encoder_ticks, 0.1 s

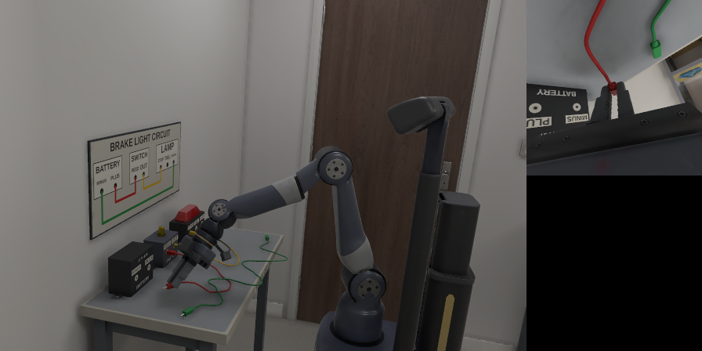R joints -17 25 87 41 39 -63, 555 248 908, 39 55 -74, -81 58 1, 12. Torso joints 332. Base. Camera 100 1249 1461, 22 -95 -22, -97 -24 7
1854,2334,3042,2510,2493,1333,12,332,0,0,2048

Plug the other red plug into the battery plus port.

1852,2315,3061,2446,2434,1463,0,332,0,0,2048
